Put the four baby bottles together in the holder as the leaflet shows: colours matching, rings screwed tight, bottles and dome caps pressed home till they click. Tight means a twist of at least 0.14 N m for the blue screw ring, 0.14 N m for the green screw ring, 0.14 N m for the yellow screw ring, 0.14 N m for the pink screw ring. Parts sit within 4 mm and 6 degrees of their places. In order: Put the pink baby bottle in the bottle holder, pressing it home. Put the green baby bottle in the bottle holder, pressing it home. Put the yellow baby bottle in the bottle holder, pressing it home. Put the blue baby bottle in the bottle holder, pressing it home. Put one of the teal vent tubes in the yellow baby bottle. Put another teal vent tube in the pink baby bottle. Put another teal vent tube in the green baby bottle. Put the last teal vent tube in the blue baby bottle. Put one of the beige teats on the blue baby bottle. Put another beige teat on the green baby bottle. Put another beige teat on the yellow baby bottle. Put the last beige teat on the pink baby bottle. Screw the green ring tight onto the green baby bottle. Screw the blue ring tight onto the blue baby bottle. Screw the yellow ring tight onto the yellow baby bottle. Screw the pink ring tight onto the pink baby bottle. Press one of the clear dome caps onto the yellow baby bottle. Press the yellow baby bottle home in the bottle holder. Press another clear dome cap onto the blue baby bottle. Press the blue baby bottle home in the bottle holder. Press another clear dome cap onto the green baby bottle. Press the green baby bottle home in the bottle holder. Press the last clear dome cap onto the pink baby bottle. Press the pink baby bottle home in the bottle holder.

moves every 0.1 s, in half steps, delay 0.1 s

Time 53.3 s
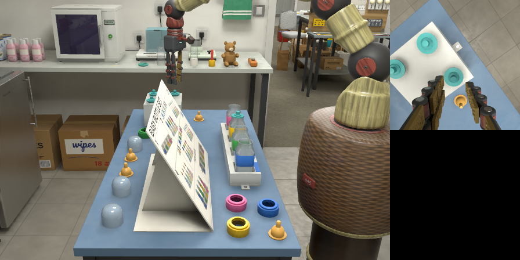C523 R481601636500600500556500583037e563495581

hold
hold
R498512499
R496524499
R497536498
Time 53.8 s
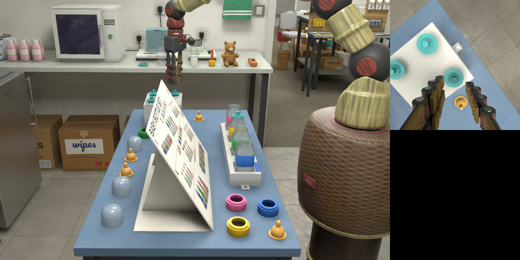C523 R481603636500600500556500583037e563495581

R498536499500500500463
R502532497
R504524498
R504510498
hold
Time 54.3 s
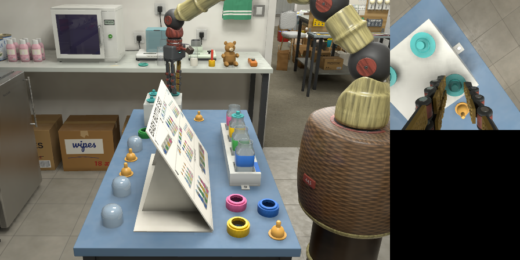C523 R480611636500600500556500583026e560499582

hold
hold
hold
hold
hold
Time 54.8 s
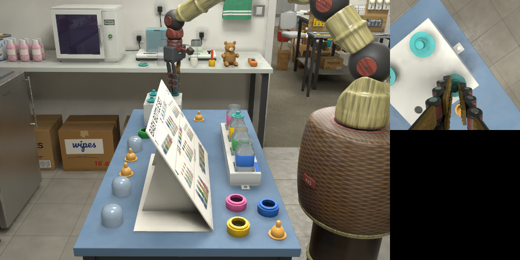C523 R480611636500600500556500583010e560499582

R503476499
R503454499
R501422498
R504408498
R501404498
R504416498
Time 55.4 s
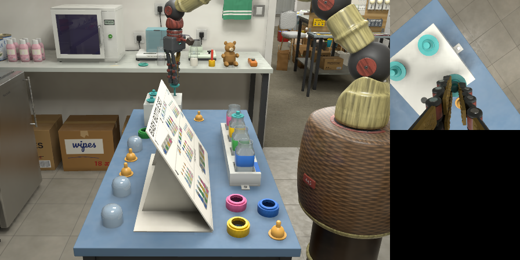C523 R480599636500600500556500583010e563494580

R510440492
R520456482500496500500
R540470460500490500500
R561470440500482500500
R576472426500478500500
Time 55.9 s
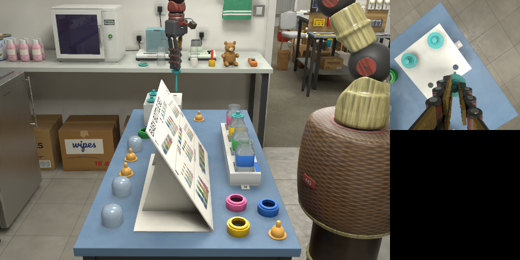C523 R484586633500600500554500584010e568486576

R582474421498476499500
R582480421499476497500
R581484422499476497500
R579486421499476497500
R580486419498476499500
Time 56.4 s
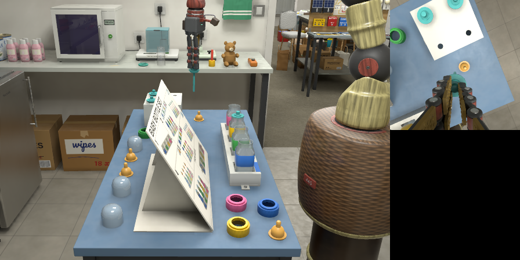C523 R503581614499600501536499593010e585470562

R583484419498476499500
R583486419497476498500
R583486419497476498500
R580490419499476497500
R577494424499476497500
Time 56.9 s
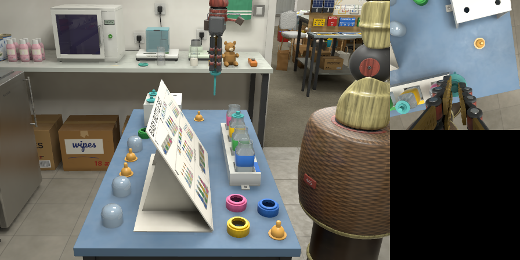C523 R523578594499600500516500599010e604460549

R570498431498478499500
R553502449498484499500
R536508466498492499500
R516506484
R505502496
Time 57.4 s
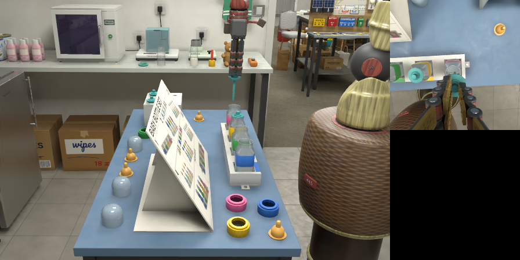C523 R538579579500600501500499600010e618456539

hold
hold
hold
R504496498
hold
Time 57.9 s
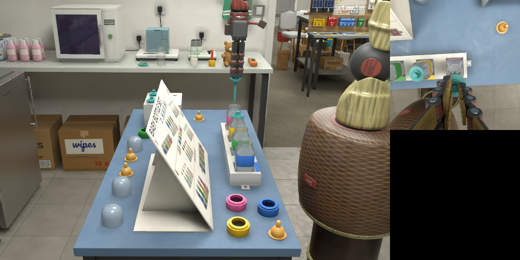C523 R538579579500600500500500600010e618456539

R504496498
R504496498
hold
hold
R503514499
R503536499
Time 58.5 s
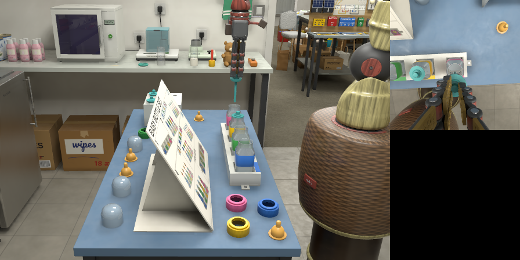C523 R538579578500600500500500600010e619456539

R504564501
R503580499
R503584499
R503574499
R503552499
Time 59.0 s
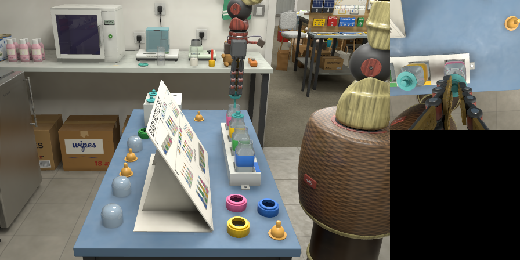C523 R538597579501600500500500600010e610459543

R506534499
R504518498
R504514498
hold
hold
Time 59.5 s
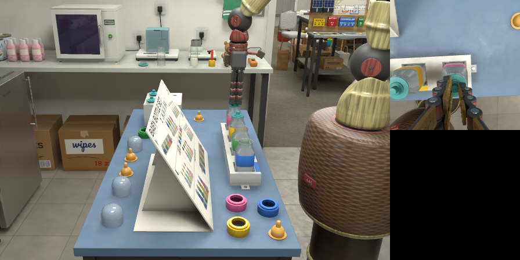C523 R539605578500600500500500600010e605462546

hold
hold
R501496498500500500519
hold
hold
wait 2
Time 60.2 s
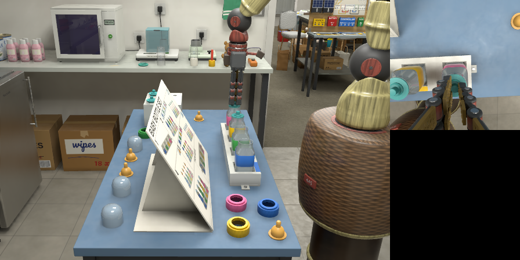C523 R538605578500600500500500600011e605462546

hold
R503498499
hold
hold
hold
R503478499
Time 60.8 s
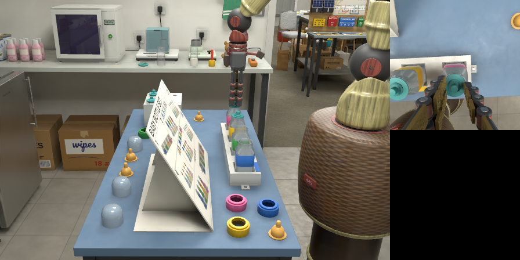C523 R538605579500600500500500600029e605462546

R498458503500500500507
R477444518500506500500
R454446534500510500500
R430458551500514500500
R417474559500516500500
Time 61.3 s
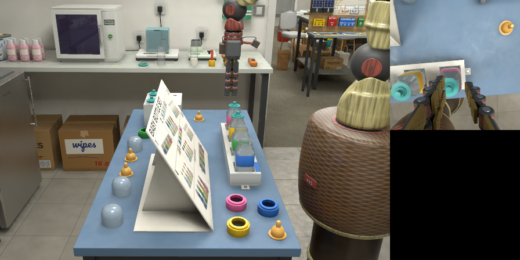C523 R532595583500600500505500600036e606461546

R414488564500518500500
R414494564500518500500
R414498564502518501500
R415500563501518503500
R415502563501518503500
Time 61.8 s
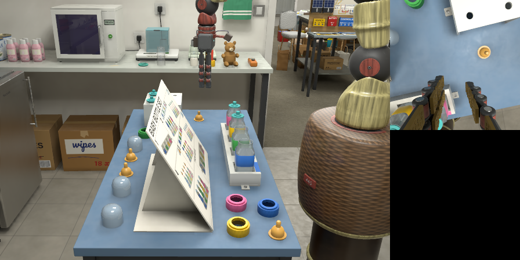C523 R510593599501600500520500598036e589468556

R414502564502518501500
R414504564503516502500
R414504564503516502500
R415506563501518503500
R414504564501518503500
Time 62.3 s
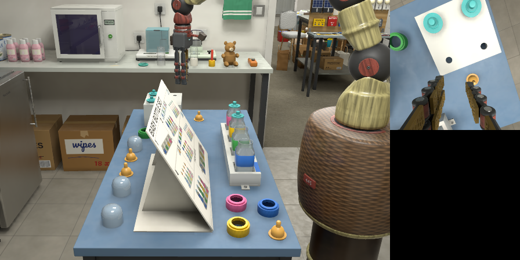C523 R488595616501600500534500594036e572481567

R415508563501518503500
R415510563503516502500
R421512557503516502500
R429514550502514504500
R448514537501510503500
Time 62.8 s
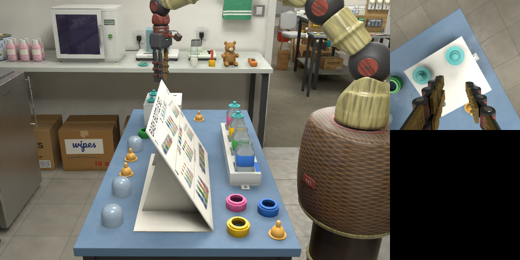C523 R466598631501600500548500588036e555501578

R468514524501506503500
R488508511
hold
R504496498502500501500
hold
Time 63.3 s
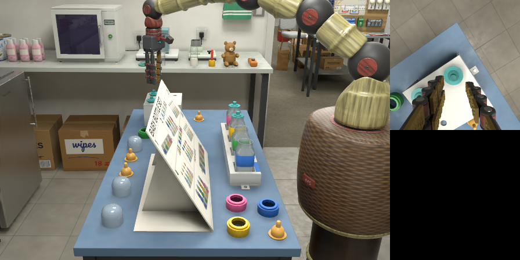C523 R460601636500600500551500586036e549513583

hold
R497510498
R493524500
R494536498
R496538499500500500464
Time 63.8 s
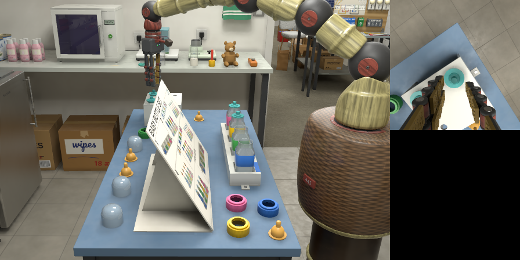C523 R458605636500600500551500586036e548515583

R502532497
R504524498
R504508498
hold
hold
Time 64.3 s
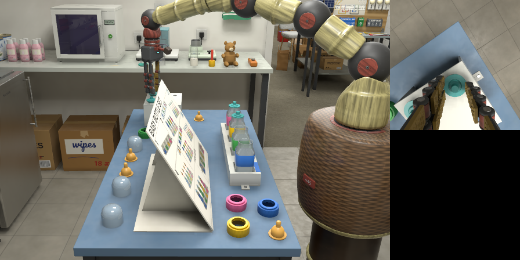C523 R458611636500600500551500586032e546519584

hold
hold
hold
hold
R504476498
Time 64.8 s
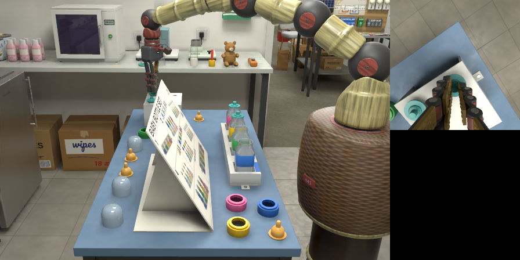C523 R458611636500600500551500586010e546519584

R504452498
R504416498
R506400499
R504400498
R505420496500500500500
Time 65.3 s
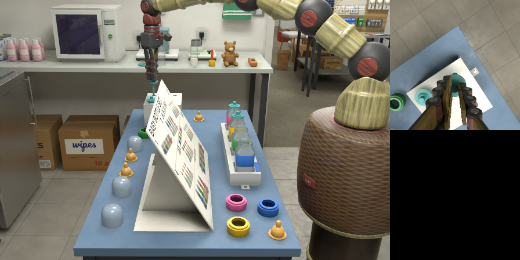C523 R458596636500600500551500586010e548514583

R513444485500498500500
R523460470
R544470443500494500500
R560472420500490500500
R572476407500486500500
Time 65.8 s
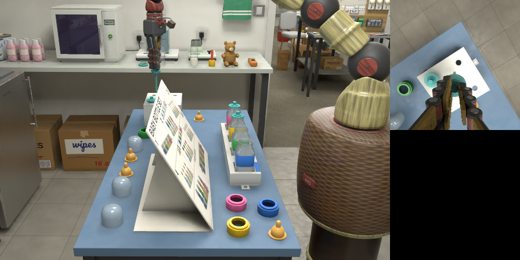C523 R463585629500600500549500587010e553502578

R573480405500486500500
R572486404498486499500
R571490405498486499500
R572490404498486496500
R572488404499486497500
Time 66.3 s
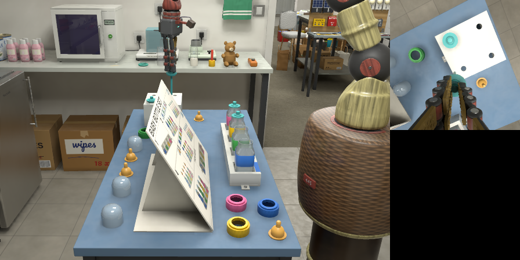C523 R481582605499600501538500593010e570479563

R572486404498486499500
R573488402498486499500
R575488403497486498500
R572488404498486499500
R572488404498486499500
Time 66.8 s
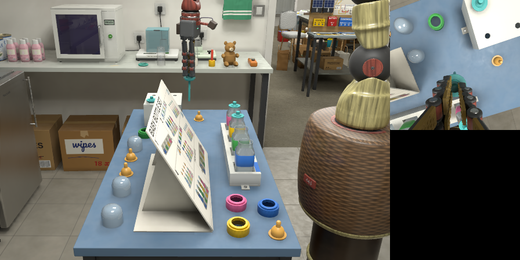C523 R499580581499600501526500597010e586466549

R572488404498486499500
R572488404498486499500
R572488404498486499500
R572488404498486499500
R572490404497488498500
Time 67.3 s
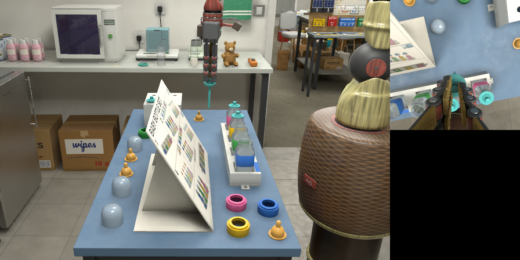C523 R516578557499600501514499599010e605459538

R571492401498488496500
R570494403499486497500
R567496408498486499500
R563500417496488499500
R548506438497492498500
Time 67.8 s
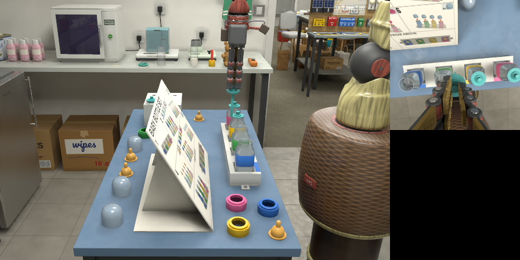C523 R533577533499600501503499600010e622455532

R530510460
R513506482498498499500
R503502495
hold
hold
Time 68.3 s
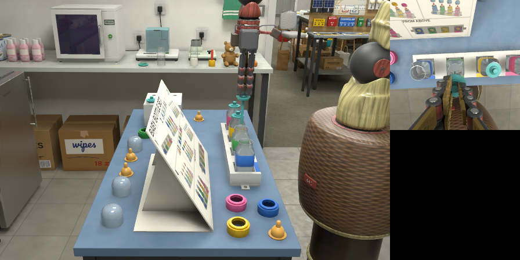C523 R539579526500600500500500600010e627455531

hold
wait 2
R501498503
R499498504
hold
hold
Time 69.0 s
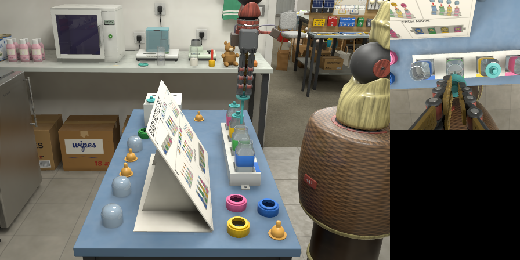C523 R538579526500600500500500600010e627455531

hold
R504514501
R503534502
R503564502
R501580503
R502584501
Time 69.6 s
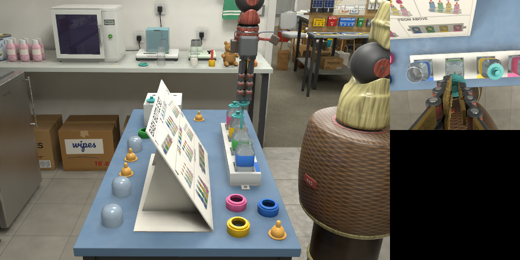C523 R539586526500600500500500600010e623456531

R502572501
R504552501
R504534501
R502520501
R502514501
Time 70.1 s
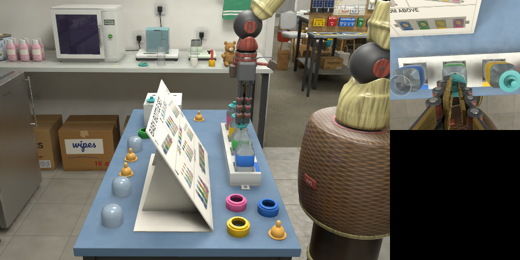C523 R539603526500600500500500600010e613460530

hold
hold
hold
R502500501500500500519
hold
hold
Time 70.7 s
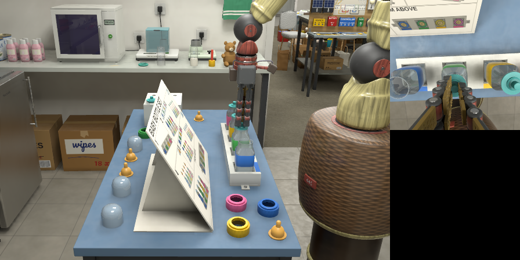C523 R539605526500600500500500600010e611460530

hold
R502496501
hold
hold
hold
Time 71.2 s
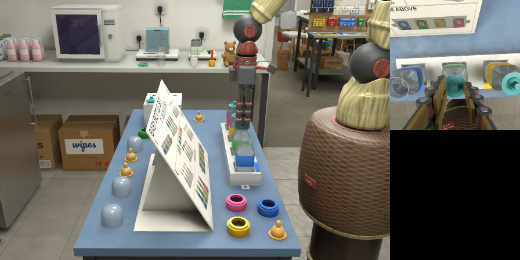C523 R539605526500600500500500600029e611460530

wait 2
R502476501
R498454506500502500507
R480434525500506500500
R461432549500508500500
R439446570500510500500
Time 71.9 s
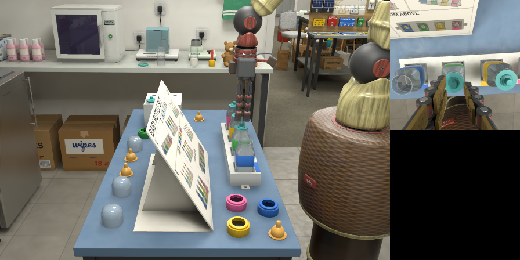C523 R537598528500600500501500600030e615458531

R426466582500512500500
R420484591501514498500
R419492592500514500500
R421500593502512501500
R422504592502512501500
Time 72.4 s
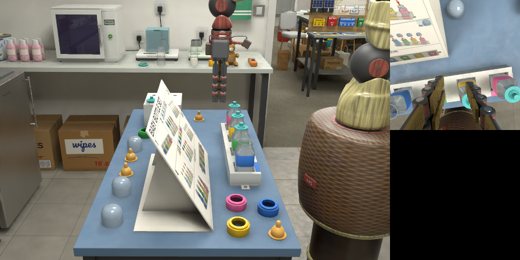C523 R519590547500600499512501599036e604460536

R423508590502512501500
R423508590502514501500
R423510590503514502500
R421508589503512502500
R421508589503512502500
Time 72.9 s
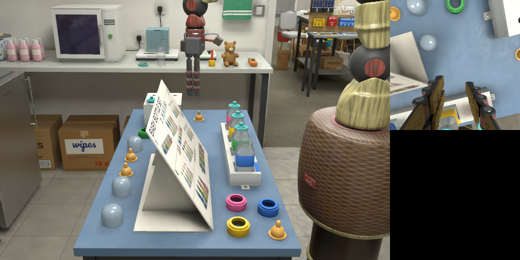C523 R500592570501600499523501597036e585468546

R421508589502512501500
R421508589503514502500
R422510587503512502500
R422512587503512502500
R423514586501512503500
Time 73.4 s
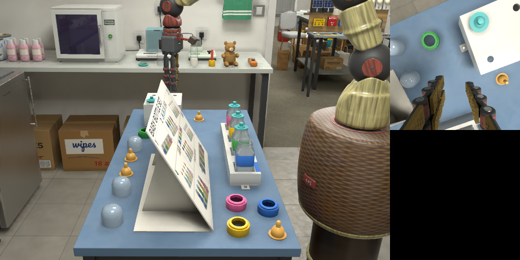C523 R479595592501600500533500594036e568481558

R426516582501512503500
R433516575501512503500
R451518556503508502500
R470518535503504502500
R488510514
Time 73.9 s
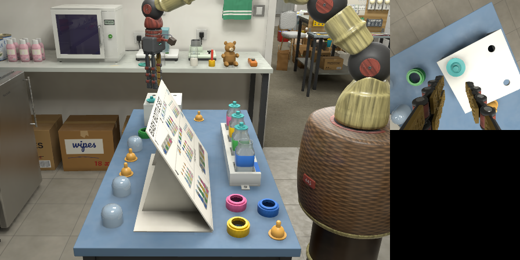C523 R462599612501600499542500591036e553499570

R498500503
hold
hold
hold
R501498498
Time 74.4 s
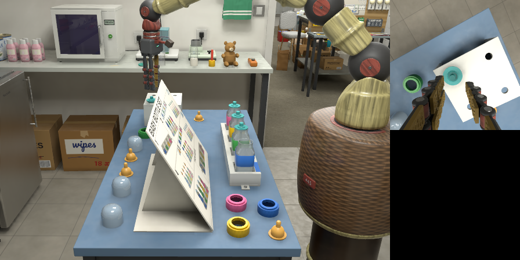C523 R460601614500600500542500591036e551501571

hold
R503496495
hold
hold
hold
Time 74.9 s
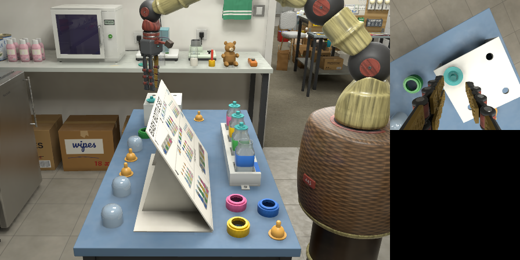C523 R460601614500600500542500591036e551501571

R497510498
R492524497
R494538498
R496536499500502500464
R501532498
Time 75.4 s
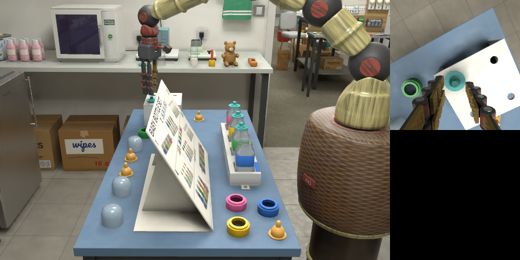C523 R458607614500600500542500591036e549505571

R504522498
R504510498
hold
hold
hold
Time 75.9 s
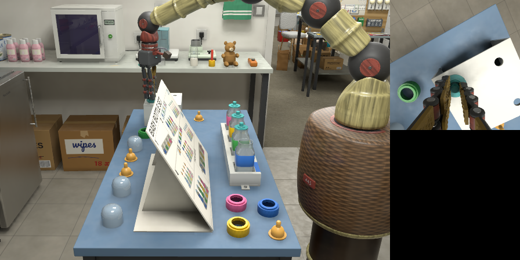C523 R458611614500600500543500590012e548507572

hold
hold
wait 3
R506496499
hold
R506496499
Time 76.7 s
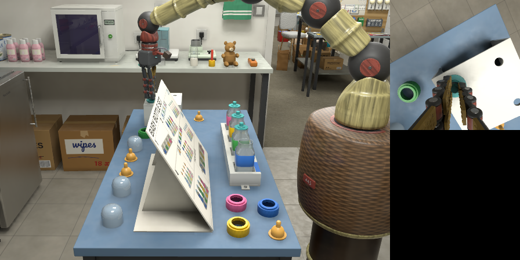C523 R458611614500600500543500590010e548507572

hold
hold
R504474498
R503450499
R503414499
R504400498
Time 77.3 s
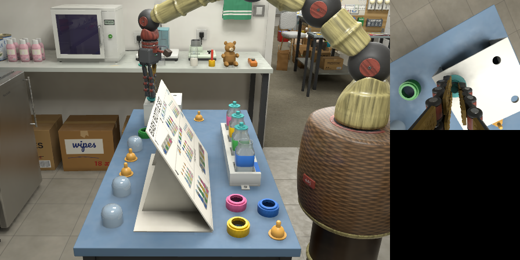C523 R458608614500600500543500590010e549505571

R504402498
R505420496
R513444485500498500500
R526462467500496500500
R545470439500494500500
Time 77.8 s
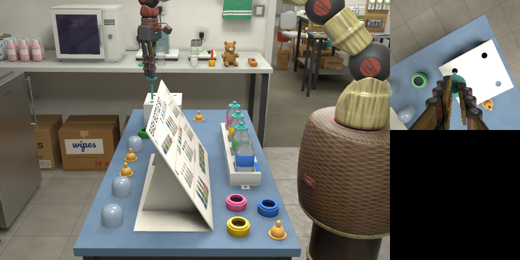C523 R459587613500600500543500590010e553497569

R560472417500492500500
R569476404500490500500
R572482399498488499500
R573486402498488499500
R570490403498488499500
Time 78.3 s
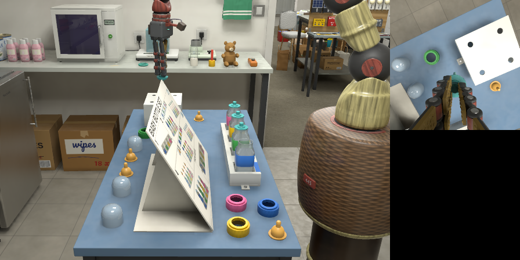C523 R473582593499600501536499593010e567480557

R570490403498488499500
R571488401498488496500
R574488400498490496500
R572488399498490499500
R572490399498488499500
